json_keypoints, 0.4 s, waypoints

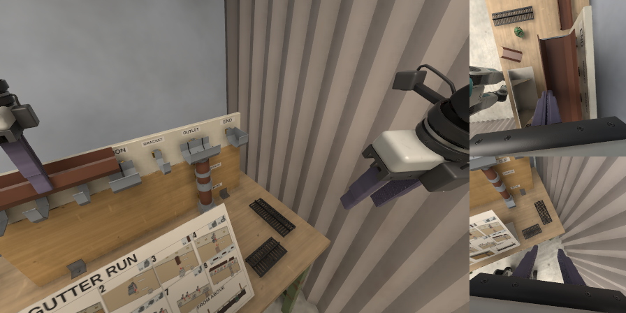R 386 -278 396, 35 0 -94, -1 -100 0, 52. L 499 353 394, -4 -2 -100, 86 50 -4, 1. Base. Camera 158 -10 658, 83 -9 -54, -11 -99 0
{"right": {"points": [344.1, -277.4, 508.4, 385.8, -242.0, 395.7, 385.3, -313.6, 395.8]}, "left": {"points": [503.2, 355.4, 513.4, 508.1, 358.1, 393.1, 489.7, 347.4, 394.0]}, "base": [0.0, 0.0, 0.000]}

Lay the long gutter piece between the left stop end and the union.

{"right": {"points": [344.7, -277.6, 508.1, 386.3, -242.2, 395.5, 385.9, -313.7, 395.6]}, "left": {"points": [508.2, 362.9, 497.0, 507.1, 362.1, 376.6, 489.9, 352.1, 378.5]}, "base": [0.0, -0.1, 0.000]}
